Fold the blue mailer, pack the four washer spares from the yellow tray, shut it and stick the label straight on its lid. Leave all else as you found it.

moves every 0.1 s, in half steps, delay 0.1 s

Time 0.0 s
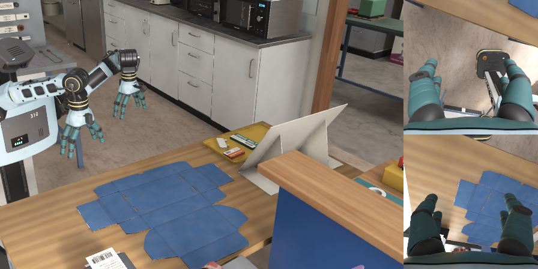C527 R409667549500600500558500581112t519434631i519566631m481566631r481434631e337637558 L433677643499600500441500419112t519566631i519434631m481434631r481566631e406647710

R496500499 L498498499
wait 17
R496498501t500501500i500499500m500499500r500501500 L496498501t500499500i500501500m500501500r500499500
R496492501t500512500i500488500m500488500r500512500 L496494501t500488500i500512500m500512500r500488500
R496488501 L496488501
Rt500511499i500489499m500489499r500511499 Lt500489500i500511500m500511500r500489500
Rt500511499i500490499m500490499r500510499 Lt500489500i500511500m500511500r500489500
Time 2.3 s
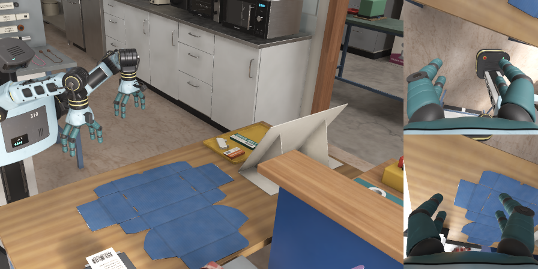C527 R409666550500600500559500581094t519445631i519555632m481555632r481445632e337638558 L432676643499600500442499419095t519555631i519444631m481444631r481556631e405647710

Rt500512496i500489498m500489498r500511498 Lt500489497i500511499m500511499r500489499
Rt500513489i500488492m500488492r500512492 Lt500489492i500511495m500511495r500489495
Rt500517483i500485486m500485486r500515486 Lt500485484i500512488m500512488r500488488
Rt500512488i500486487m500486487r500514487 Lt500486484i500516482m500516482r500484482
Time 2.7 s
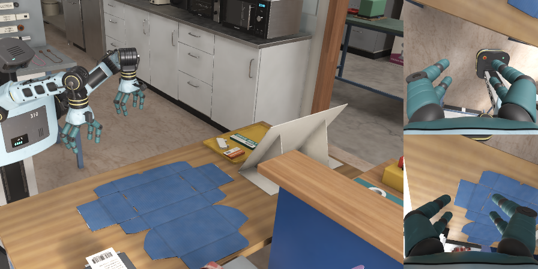C527 R409666550500600500558500581064t519461624i519542627m481542627r481458627e338638559 L432675643499600500441499419067t519541626i519457629m481457629r481543629e405647710

Rt500502500i500491498m500491498r500509498 Lt500496498i500506498m500506498r500494498
Rt500501497i500497495m500497495r500503495 Lt500495499i500512495m500512495r500488495
R496498499t500502496i500497494m500497494r500503494 L496496499t500497497i500504494m500504494r500496494
R494498499i500498494m500498494r500502494 Li500501494m500501494r500499494
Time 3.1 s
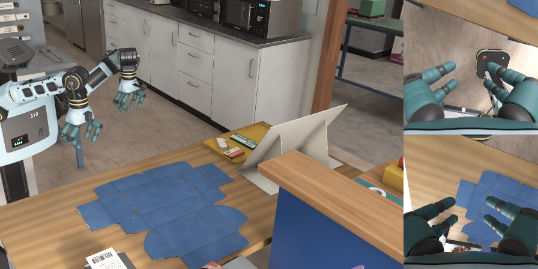C527 R409666550500600500558500581045t519469616i519531618m481531618r481469618e338638559 L432675643499600500441500419043t519530617i519471619m481471619r481529619e405647710

Rt500502499i500499499m500499499r500501499 Li500500495m500500495r500500495
Rt500508496i500490496m500490496r500510496 Lt500496497i500506497m500506497r500494497
Rt500503499i500497499m500497499r500503499 Lt500501500i500499500m500499500r500501500
Rt500504498i500492496m500492496r500508496 Lt500501500i500499499m500499499r500501499
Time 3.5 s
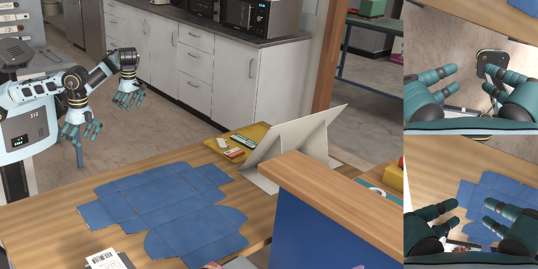C527 R409666550500600500558500581033t519476611i519525613m481525613r481475613e337638559 L432675643499600500441500419036t519526612i519474613m481474613r481526613e405647709

Rt500495502i500504500m500504500r500496500
Lt500501500
R496496499 L496496499
R496490499t500499500e503494497 L496488499e506496499
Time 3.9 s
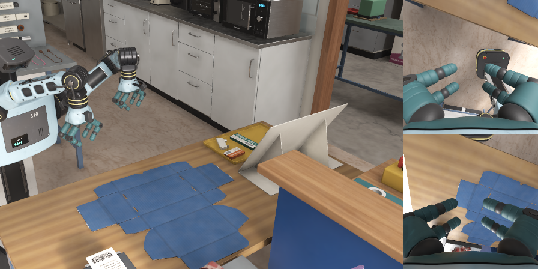C527 R409666550500600500558500581038t519472612i519527612m481527612r481473612e337638559 L432675643499600500441500419040t519528613i519472613m481472613r481528613e405647709

R496478499e501482498 L498478499e506484499
R496464499e501466498 L498464500e506468499
R496450499e504456499 L498450500e501454498
R496436501e509452504 L496436501e501442496
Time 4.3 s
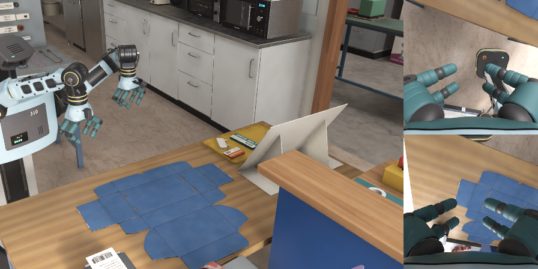C527 R409662549500600500558500581040t519472612i519528613m481528613r481472613e337635558 L432672643499600500441500419040t519528613i519472612m481472612r481528612e406645709

R496428501e512452507 L496428501e501436496
R496432501e510448506 L498430499e501436496
R496436501e507446504 L498434499e501438496
R498440499e505446503 L498438499e501440498
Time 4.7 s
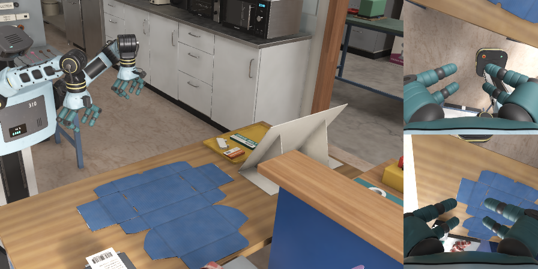C527 R409652550500600500558500581040t519472612i519528613m481528613r481472613e338627559 L432661643499600500442499419040t519528613i519472612m481472612r481528612e406636709

R496440499e502444501 L496440499e500440498
R496440499e504446501 L496438501e500440498
R496442499e502444500 L496440501e500442500
R496440499e502444501 L496440501e501440498
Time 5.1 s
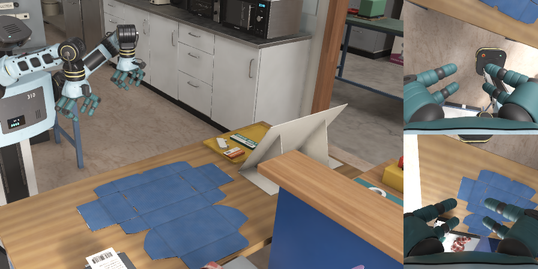C527 R409642550500600500559500581040t519472612i519528613m481528613r481472613e338618559 L432652643499600500442499419040t519528613i519472612m481472612r481528612e406626709

R496440499e502444501 L498440499e501440498
R496440501e502444501 L498440499e501440498
R496440501e502444501 L498440499e501440498
R496442501e502442500 L496440501e500440500
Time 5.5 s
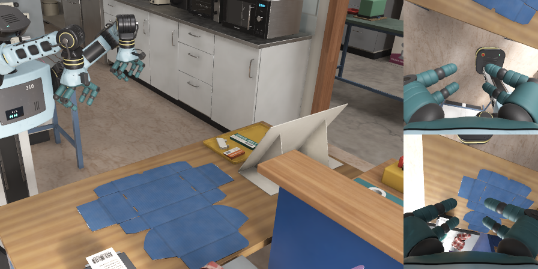C527 R409633549500600500558500581040t519472612i519528613m481528613r481472613e338609559 L432643643499600500441499419040t519528613i519472612m481472612r481528612e406617709

R496442499e502442500 L496440501e500440500
R496440499e502444500 L496438501e500440498
R496440499e502444501 L498438499e501440498
R496440499e502444500 L498440499e501440498
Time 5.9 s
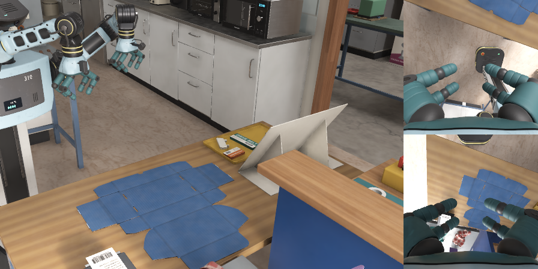C527 R409624550500600500558500581040t519472612i519528613m481528613r481472613e338600559 L432634643499600500442499419040t519528613i519472612m481472612r481528612e406608709

R496444499e500440498 L498444499e502442500
R496452499e494436491 L496452499e502444501
R496464501e494450493 L496464501e502458501
L496478501
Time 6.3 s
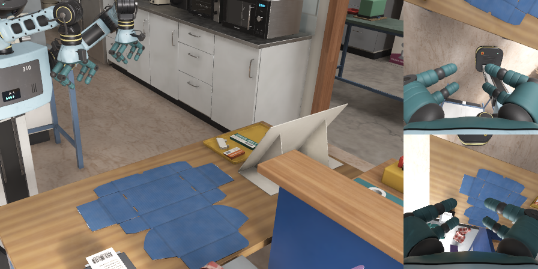C527 R409616549500600500558500581040t519472612i519528613m481528613r481472613e338590559 L432625643499600500441500419040t519528613i519472612m481472612r481528612e406599709

hold
hold
L498496499
R494498499
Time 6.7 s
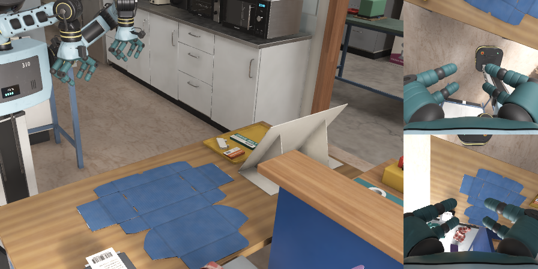C527 R409614550500600500558500581040t519472612i519528613m481528613r481472613e337586558 L432624643499600500442500419040t519528613i519472612m481472612r481528612e406596710

hold
hold
hold
B502504498
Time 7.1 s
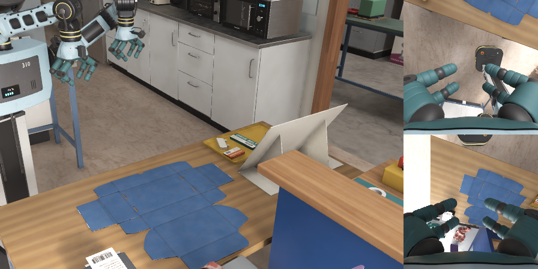C527 R409614550500600500558500581040t519472612i519528613m481528613r481472613e337586558 L432624643499600500441500419040t519528613i519472612m481472612r481528612e406596709

B506512493
B511521487
B516530481
B521538477
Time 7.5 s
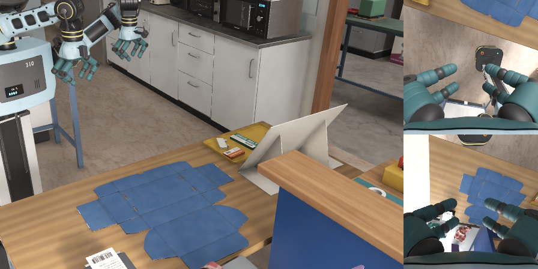C527 R411614549500600500561500580040t519472612i519528613m481528613r481472613e340586560 L438623642500600500439500420040t519528613i519472612m481472612r481528612e412596710

B525545472
B528550469
B530555466
B532558464
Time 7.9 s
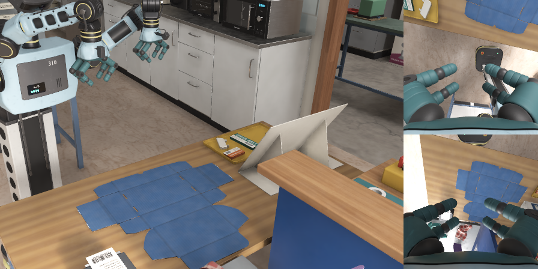C527 R425614551500600500567500574040t519472612i519528613m481528613r481472613e353586566 L459624641499600500433500426040t519528613i519472612m481472612r481528612e436596710

B534560462
B534560463
B533558464
B531555465
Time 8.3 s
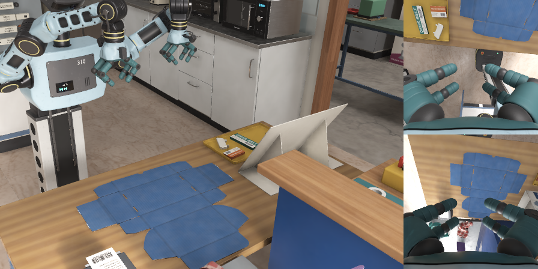C527 R442614551500600500575500566040t519472612i519528613m481528613r481472613e371586573 L485624637499600500425499434040t519528613i519472612m481472612r481528612e470596707

B529552467
B525547471
B521540476
B517532480
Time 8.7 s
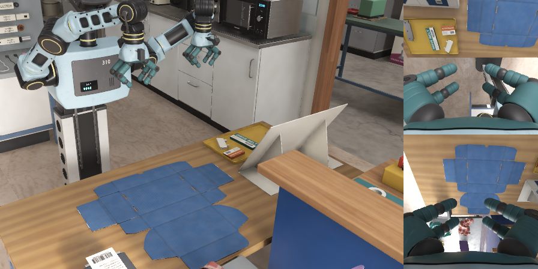C527 R455614548500600500581500559040t519472612i519528613m481528613r481472613e387586578 L507624630499600500419499441040t519528613i519472612m481472612r481528612e499596702

B513523485
B508514491
hold
hold
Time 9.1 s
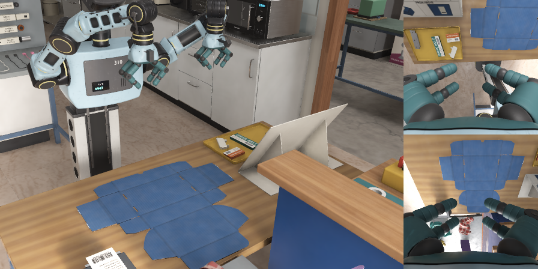C527 R461614547500600500583500556040t519472612i519528613m481528613r481472613e395586579 L515624627499600500417499444040t519528613i519472612m481472612r481528612e512596698

hold
R497500503
hold
hold
